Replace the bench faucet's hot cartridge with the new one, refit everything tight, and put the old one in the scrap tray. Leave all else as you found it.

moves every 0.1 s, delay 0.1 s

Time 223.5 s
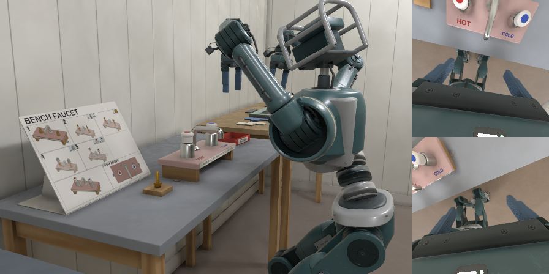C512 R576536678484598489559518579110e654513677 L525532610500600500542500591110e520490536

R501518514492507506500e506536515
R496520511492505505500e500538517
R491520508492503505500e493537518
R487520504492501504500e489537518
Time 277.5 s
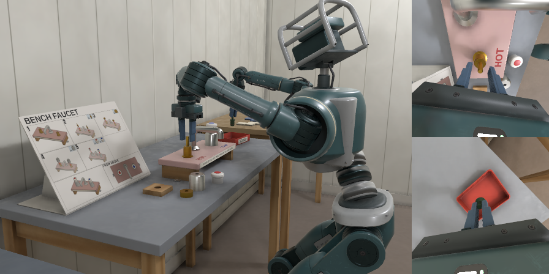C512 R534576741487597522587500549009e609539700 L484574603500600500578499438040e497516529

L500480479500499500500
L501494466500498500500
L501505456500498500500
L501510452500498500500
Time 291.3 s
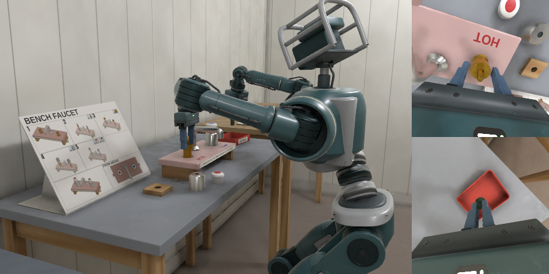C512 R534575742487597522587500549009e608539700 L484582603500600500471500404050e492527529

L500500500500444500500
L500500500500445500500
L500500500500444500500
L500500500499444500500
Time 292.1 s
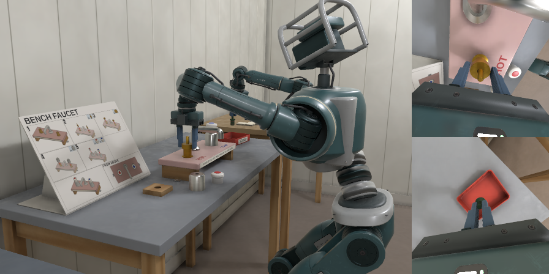C512 R534575742487597522587500549009e609539700 L484582603500600500588500453041e494521529

L500501500500556499500
L500501500500557500500
L500501500500556500500
L500501500500555500500
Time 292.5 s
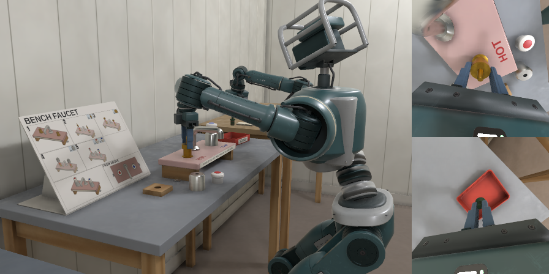C512 R534575741487597522587500549009e609539700 L484582603500600500528500404040e492526529

L500501500501555500500e498505499
L500501500501556499500
L500501500501555500500
L500501500501555500500
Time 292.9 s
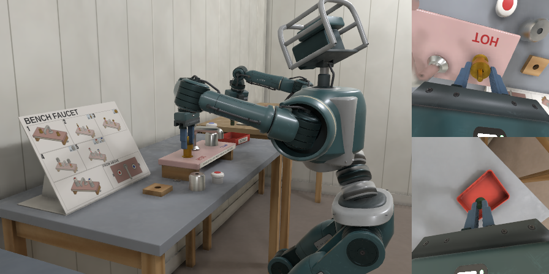C512 R534575741487597522587500549009e609539700 L484582603500600499448499415040e491528529

L500501500500555499500
L500501500500555499500
L500501500501556499500
L500501500500556499500
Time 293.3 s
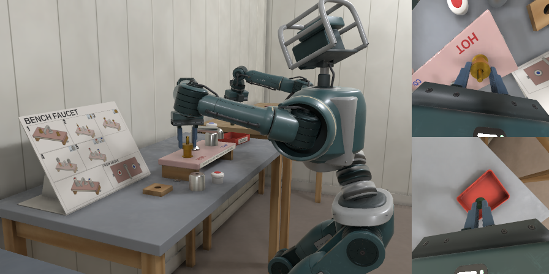C512 R534575741487597522587500549009e609539700 L484582603499600500402499481040e491532528

L500501500500555499500e499505501
L501501500500555499500
L501501500500555499500
L501501500500556499500
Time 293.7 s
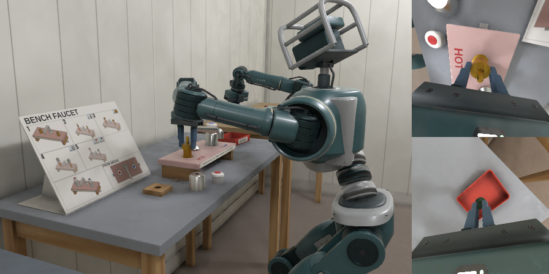C512 R534575742487597522587500549009e609539700 L484582603499600500420499560040e490534528

L501501500500555499500
L501501500500555499500e500501500
L501501500500556499500
L501501500500555500500
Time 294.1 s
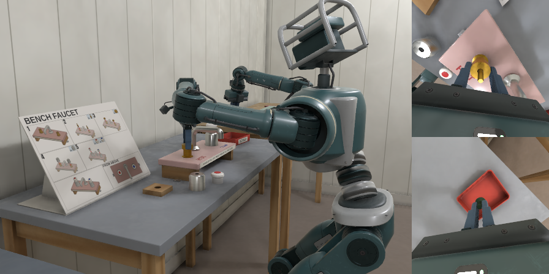C512 R534575741487597522587500549009e609539700 L484582603500600500492499600040e490536528

L501501500500555500500
L501501500500555499500
L501501500500552500500
L501501500500532500500
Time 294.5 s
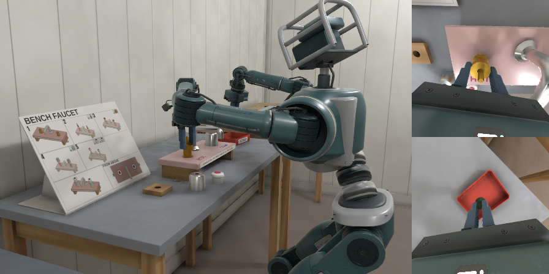C512 R534575742487597522587500549009e608539700 L484582603500600500568500573040e489538529

hold
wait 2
L500500500500500500500
hold
hold
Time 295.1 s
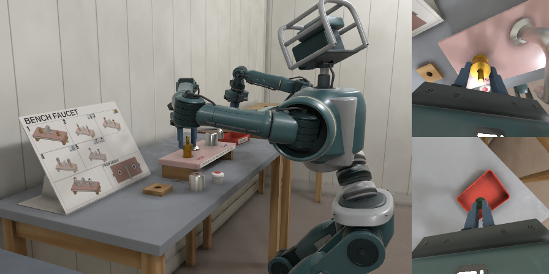C512 R534575741487597522587500549009e608539700 L484582603500600500586500550040e489539529

hold
L500500500500477500510
L501500500500453500500
L500500500500445500500
L500500500500445500500
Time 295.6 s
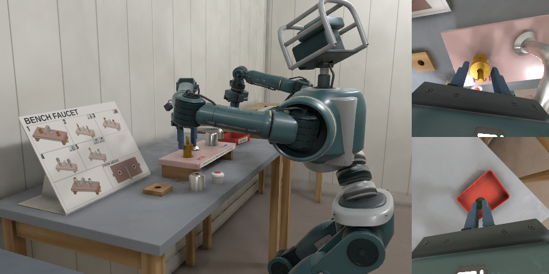C512 R534575741487597522587500549009e608539700 L484582603500600500564500577050e489538529

L500500500500445499500
L500500500500445499500
L499500500500445500500e501493499
L500500500499444500500
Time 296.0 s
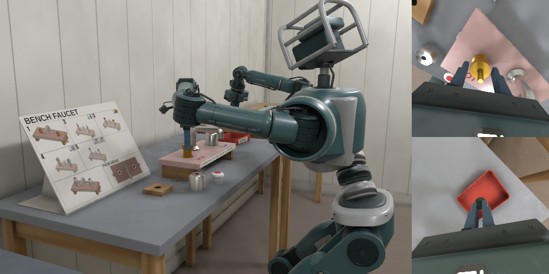C512 R534575741487597522587500549009e608539700 L484582603500600500487500599050e489537529

L500500499499445500500
L500500500500445500500
L500500500500445500500
L500500500500445500500
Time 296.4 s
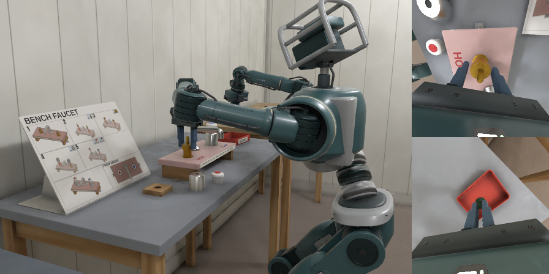C512 R534575741487597522587500549009e609539700 L484582603500600500418500557050e490535528

L500500500500445500500
L500500500499444500500e502492500
L500500500499445500500
L500500500500446501500
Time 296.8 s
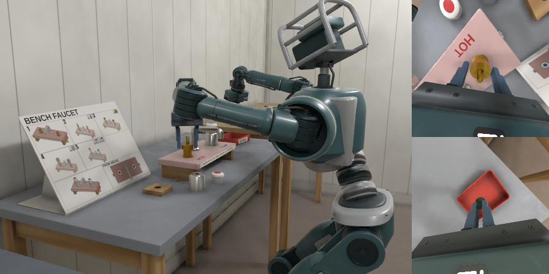C512 R534575741487597522587500549009e609539700 L484582603500600500403500476050e490532528

L500500500500445500500
L500500499500445500500
L500500500500444500500
L500500500500445500500e503490501
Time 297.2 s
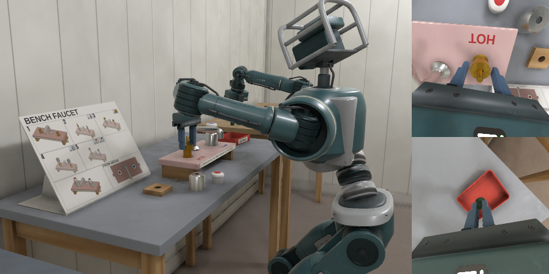C512 R534575741487597522587500549009e609539700 L484582603500600500452500412050e491530528

L500500500499445500500
L500499500499444500500
L500500500500445500500
L500500500500445500500
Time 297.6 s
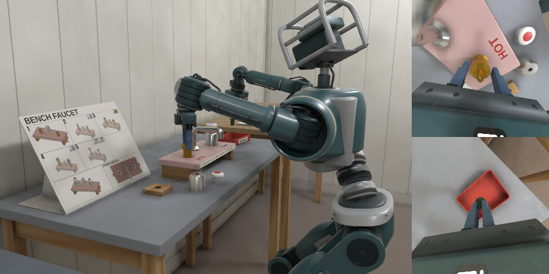C512 R534575742487597522587500549009e609539700 L484582603500600499533500406050e492526529

L501500500500446500500
L500500500500452500460
L500500500500491500460
L500500500500532500460
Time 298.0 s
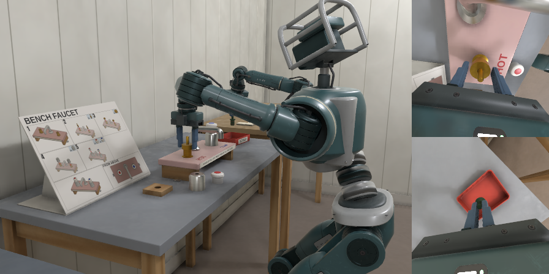C512 R534575742487597522587500549009e609539700 L484582603500600500590500457046e493523528

L500500500500552500490
L500500500500556500490
L500500500500555500490e498506500
L501500500500555500500
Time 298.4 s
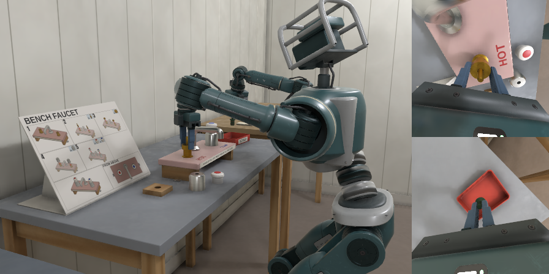C512 R534575742487597522587500549009e609539700 L484582603500600500547500412041e492526528

L501500500500555500500
L501500500500555499500
L501500500500555499500
L501500500501556500500
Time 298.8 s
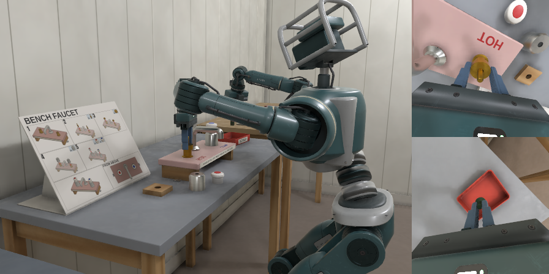C512 R534575741487597522587500549009e608539700 L484582603500600500467499406041e491529529

L500500500501555500500
L500500500500555499500e499504500
L500500500500556499500
L500500500501555499500
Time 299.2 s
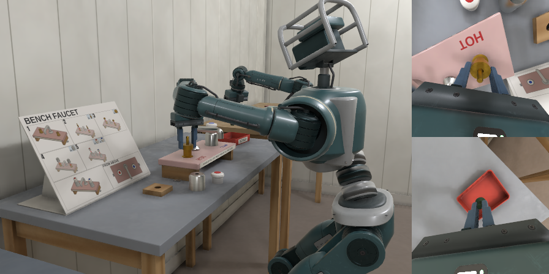C512 R534575741487597522587500549009e609539700 L484582603499600500408499462041e491532529

L500500500501555499500
L500500500500556499500
L500500500500556499500
L500500500500556499500
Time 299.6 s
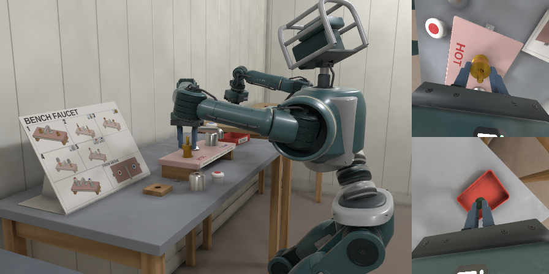C512 R534575741487597522587500549009e609539700 L484582603499600500409499542041e490535528

L500500500500555499500
L500500500500555500500e500501500
L500500500500556500500
L500500500500556500500
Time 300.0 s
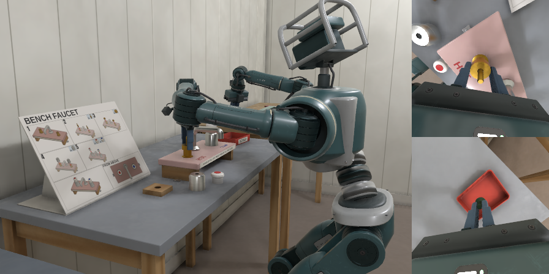C512 R534575741487597522587500549009e609539700 L484583603500600500471500596041e490537528

L500500500500555500500
L500500500500556500500
L500500500500556500500
L500500500500552500500
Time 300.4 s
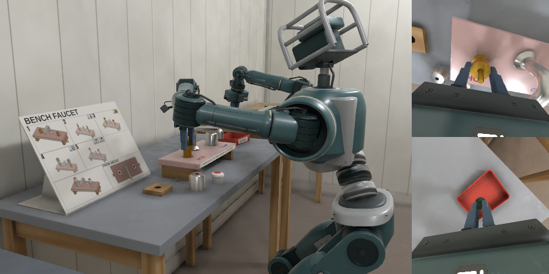C512 R534575741487597522587500549009e609539700 L484583603500600500551500586041e489538529

L500500500500532500500
L500500500500512500500
hold
hold
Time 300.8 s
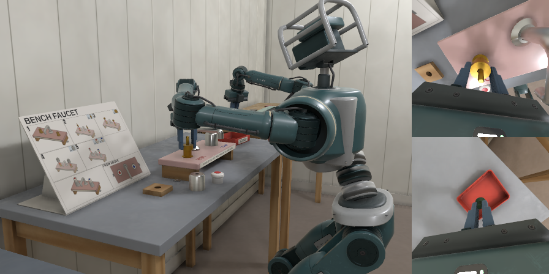C512 R534575741487597522587500549009e608539700 L484583603500600500586500551041e489540529

L500500500500478500510
L500500500500457500509
L500500500500449500500e501494499
L500499500500450500500
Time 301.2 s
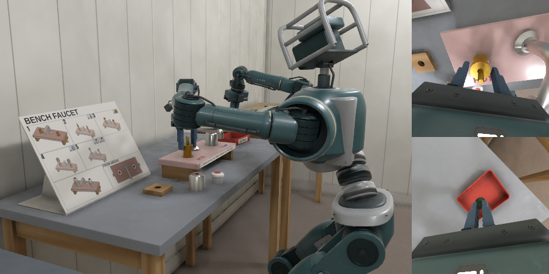C512 R534575741487597522587500549009e608539700 L484583603500600500566500575050e489539529

L500499500500449500500
L500500500500449500500
L500500500500449500500
L500500500500450500500
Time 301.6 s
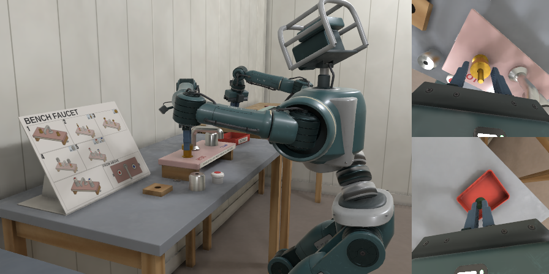C512 R534575741487597522587500549009e608539700 L484582603500600500496500600050e489537529

L500500500500449500500
L500500500500448500500e501493499
L500500500500449500500
L500500500500449500500
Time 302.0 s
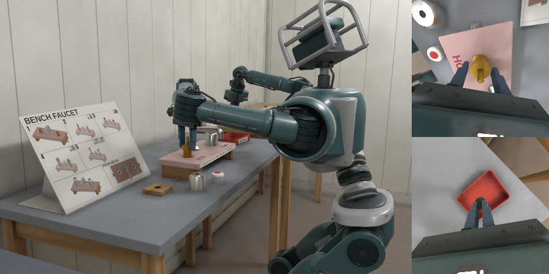C512 R534575741487597522587500549009e608539700 L484582603500600500428500569050e490535528

L500500500500449500500
L500500500500450500500
L500500500500449500500
L500500500500450500500
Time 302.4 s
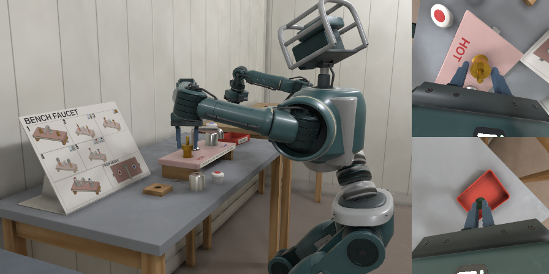C512 R534575741487597522587500549009e609539700 L484582603500600500400500499050e490533528

L500500500500449500500e502492500
L500500500499449500500
L500500500499449500500
L500500500500450500500
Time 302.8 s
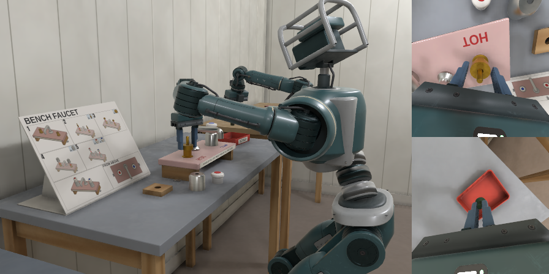C512 R534575741487597522587500549009e609539700 L484583603500600500429499430050e491531528

L500500500500449500500
L500500499500456500460
L500500500500493500460
L500500500500532500460
